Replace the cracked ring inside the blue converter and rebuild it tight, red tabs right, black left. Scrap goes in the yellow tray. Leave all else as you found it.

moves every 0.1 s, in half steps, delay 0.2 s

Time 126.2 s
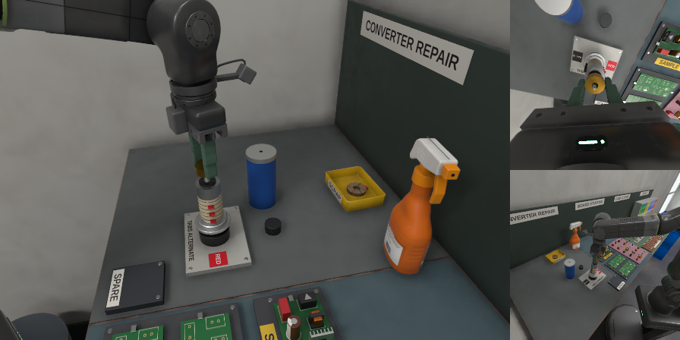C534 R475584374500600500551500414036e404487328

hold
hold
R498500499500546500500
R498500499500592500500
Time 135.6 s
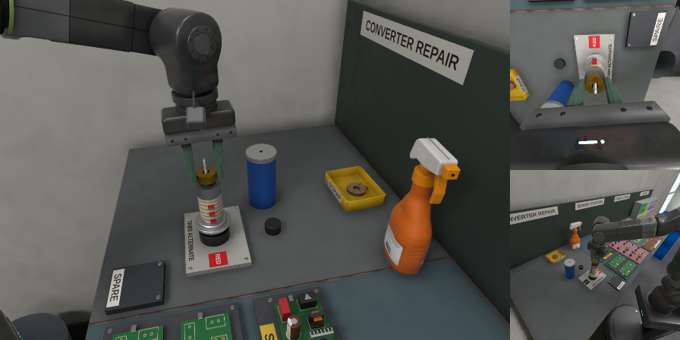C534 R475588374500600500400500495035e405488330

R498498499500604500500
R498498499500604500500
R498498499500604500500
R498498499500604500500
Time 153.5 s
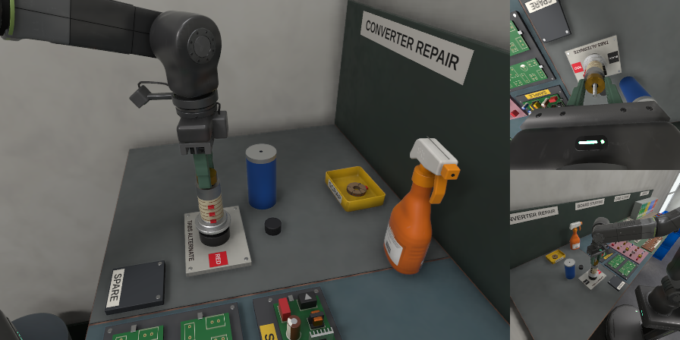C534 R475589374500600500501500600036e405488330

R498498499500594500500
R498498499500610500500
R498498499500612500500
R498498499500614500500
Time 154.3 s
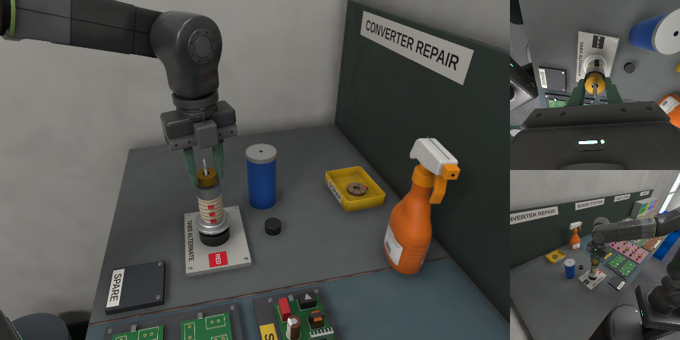C534 R475589374500600500593500536036e405488330

hold
R498498499500504500513
hold
hold
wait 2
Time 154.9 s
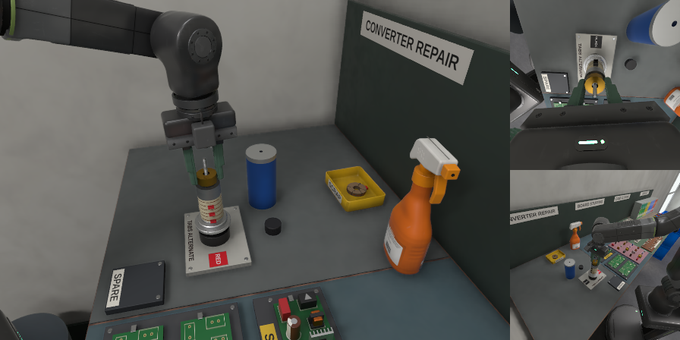C534 R475589374500600500595500532035e405488330

hold
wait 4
R496500499
hold
hold
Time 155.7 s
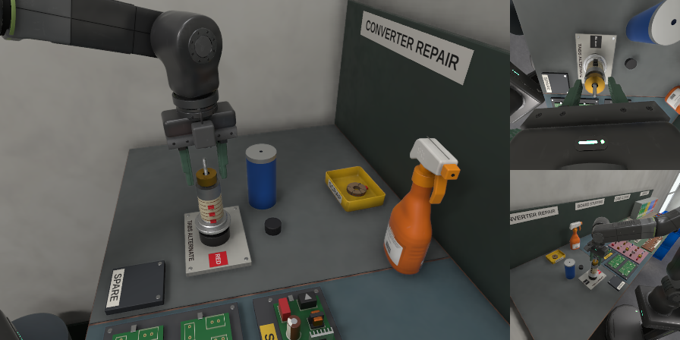C534 R475589374500600500595500531049e405488330

hold
R498480499
R498462499
R498448499
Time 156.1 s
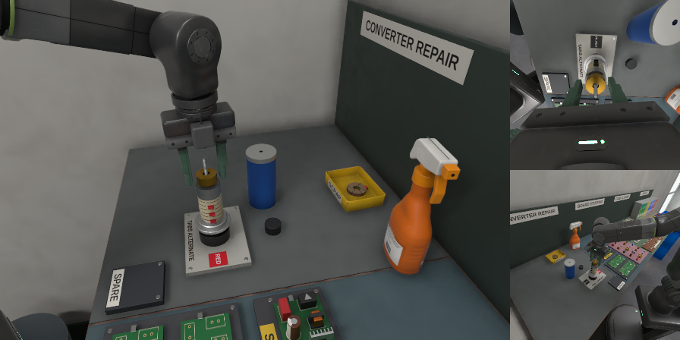C534 R475588374500600500595500531049e405488330

R500440500500498500537
R505430507500482500500
R514432517500460500500
R531462540500440500500
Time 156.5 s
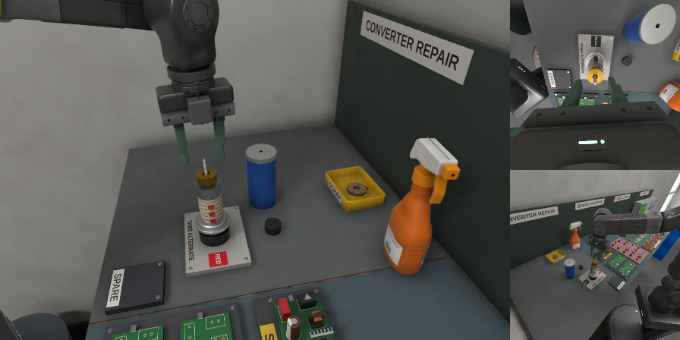C534 R475577374500600500595500533049e402486327

R550498562500426500500
R559524572500418500500
R559532572500414500500
R555536571500414500500
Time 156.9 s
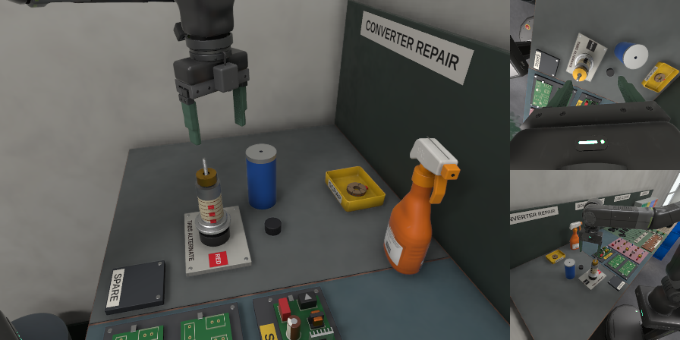C534 R483571384500600500569500572086e407489332

R555538568501416498500
R545548558501422498500
R533558542501432498500
R517552523501452498500
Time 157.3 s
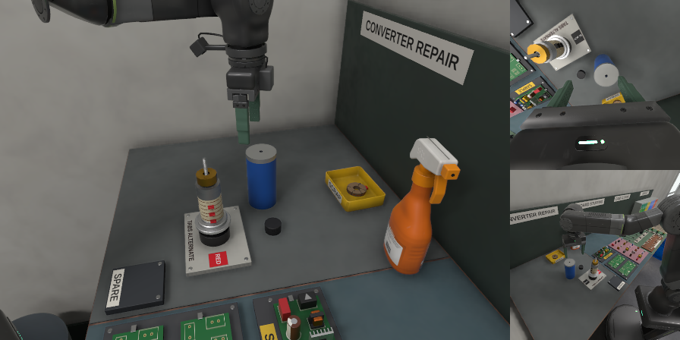C534 R496579400500600500513500599086e420498346

R506538508501472498500
R500518500500488500500
hold
hold
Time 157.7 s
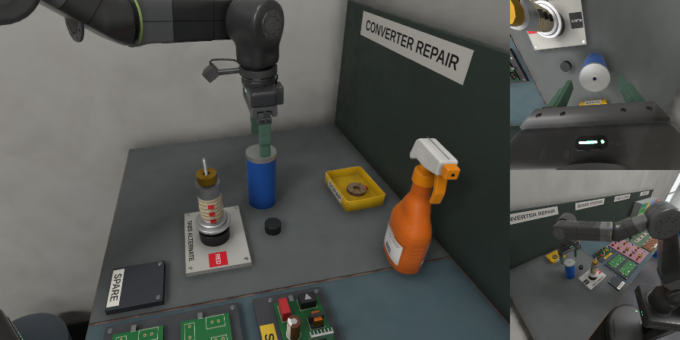C534 R499590404500600500481500598086e426504353

hold
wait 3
R498514499
R498530499
R500542497
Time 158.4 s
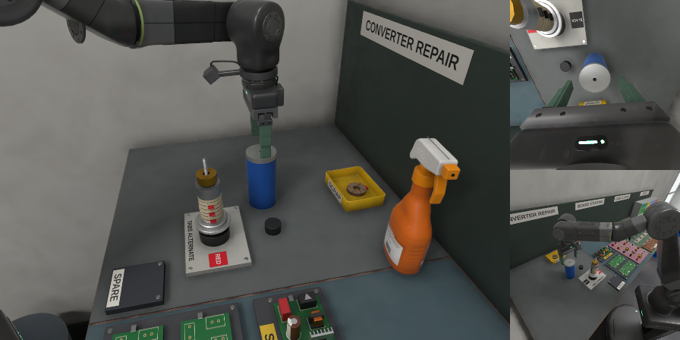C534 R499590404500600500481500598086e426505353

R500544497
R497538497
R497526497
R498510499
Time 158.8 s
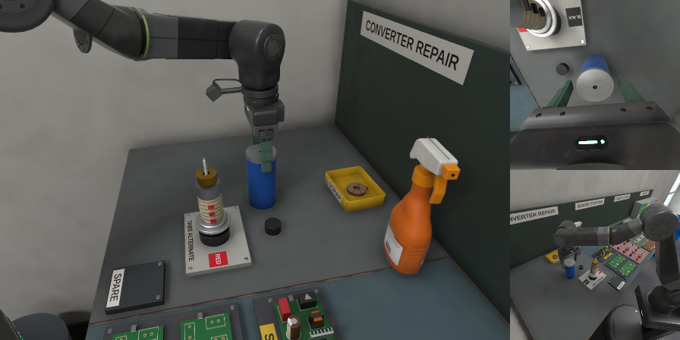C534 R500599404500600500481500598086e428507355

hold
hold
R498498499501500498471
hold
R497498497500500500500
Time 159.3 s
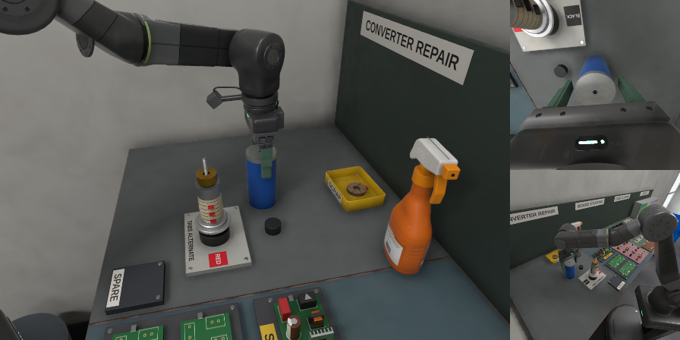C534 R500602404500600500481500598086e429507355

hold
hold
hold
hold
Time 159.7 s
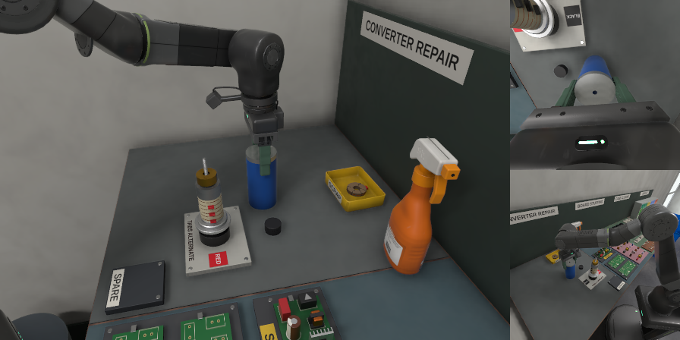C534 R499602404500600500481500598065e429507355

hold
R498480499
R498458499
R498430499
R498410499
R498398499
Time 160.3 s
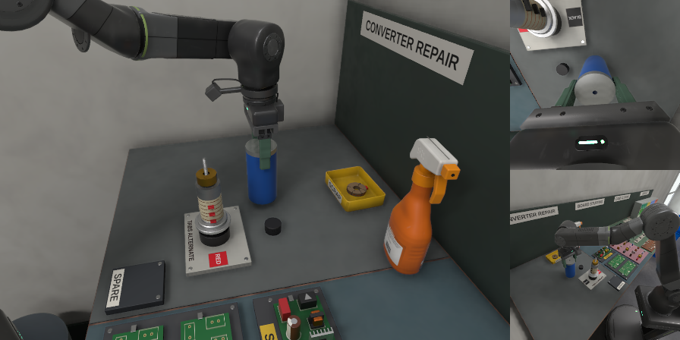C534 R499596404500600500481500598065e428506354

R495396496
R489398488
R480400477
R467408461
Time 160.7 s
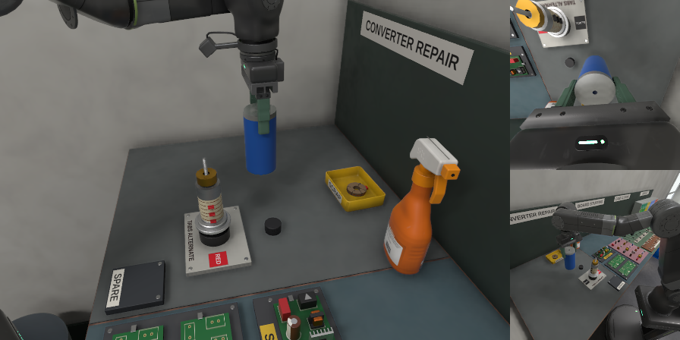C534 R499575403500600500481500598065e424503351

R457418449
R447432439
R443444432
R441450428
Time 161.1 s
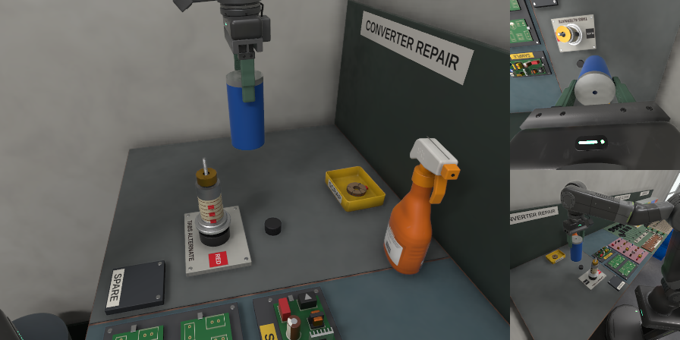C534 R492556395500600500481500598065e417495343

R441456430
R444480436
R453510444
R474536466
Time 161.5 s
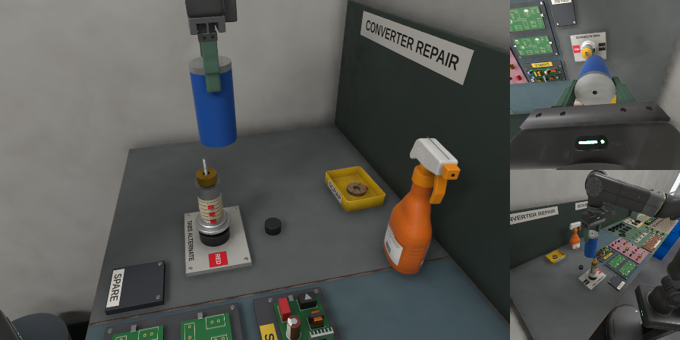C534 R479547380500600500481500598065e404487329

R489550488
R498554499
R500552500
R498544499
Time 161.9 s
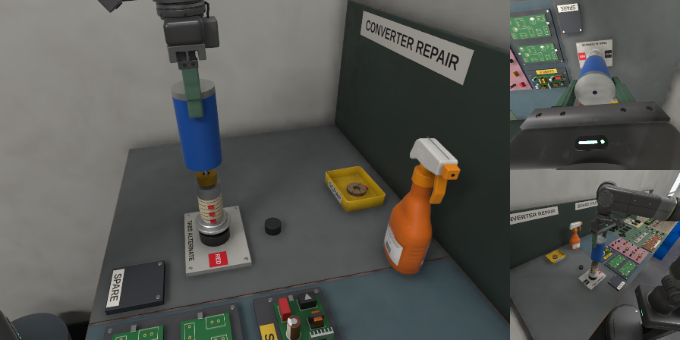C534 R474555374500600500481500598065e398485323

R498536499
R498520499
hold
hold
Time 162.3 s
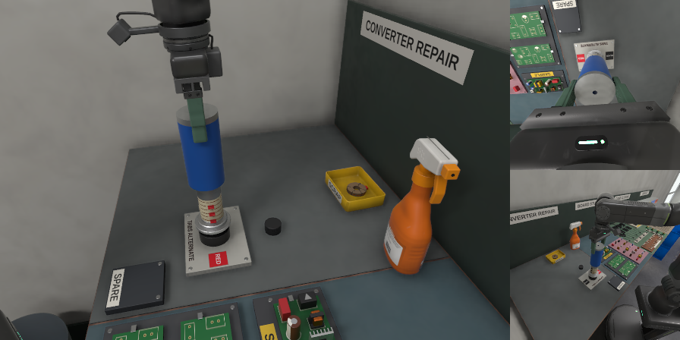C534 R475565374500600500481500598065e399485324

hold
R497508497
R498520499
R497526500
R497526500
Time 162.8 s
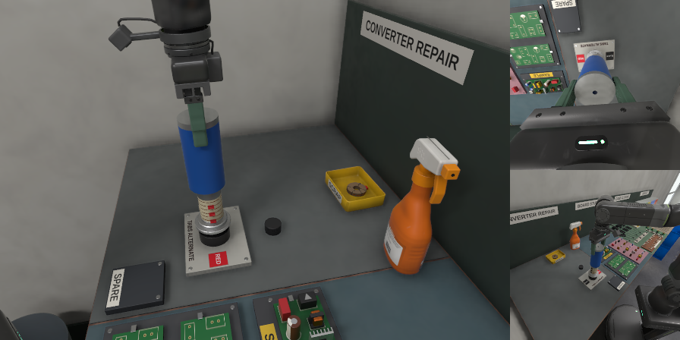C534 R475567374500600500481500598065e399485324

R497524497
R498520499
R498512499
hold
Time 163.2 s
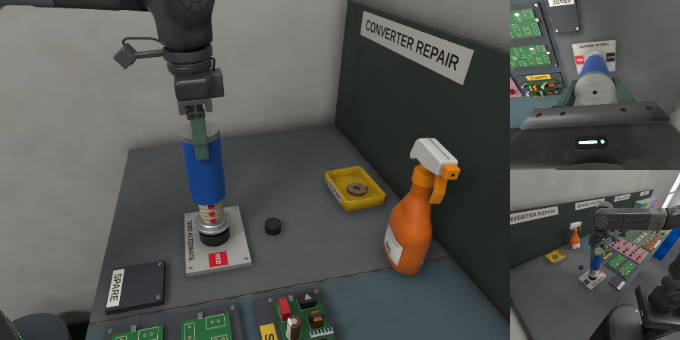C534 R475573374500600500481500598065e400486325

hold
hold
R498510499
R498522499
R498530499
